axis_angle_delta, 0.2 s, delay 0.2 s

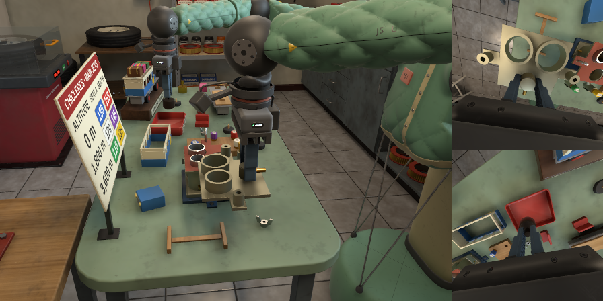R 907 -86 125, -1 1 -100, -23 -97 0, 12. L 751 473 172, 0 0 -100, 2 -100 0, 30. Base. Camera 854 1016 496, -11 -88 -46, -99 11 1

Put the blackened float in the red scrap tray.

right position: 0.5 -1.4 -3.5; rotation: -0.30 -0.10 0.95 1.5; gripper: 0.0
left position: 0.0 0.0 0.0; rotation: -0.66 -0.75 0.06 0.1; gripper: 2.0
